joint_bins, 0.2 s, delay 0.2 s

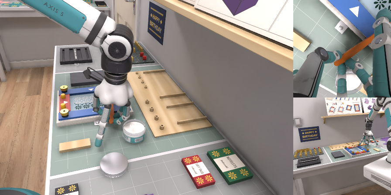R joints 29 22 101 8 63 -2, 520 -220 44, -2 14 -99, 86 -50 -9, 11, tips 0 -14 146, 94 -31 144, 8 11 145, -8 11 145, -99 -32 141. Torso joints 505. Base. Camera 288 -686 462, 51 66 -55, 81 -58 6

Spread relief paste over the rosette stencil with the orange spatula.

128 128 128 128 128 128 33 128 128 128 128 128 128 128 128 128 128 128 128 128 128 128 128 128 128 128
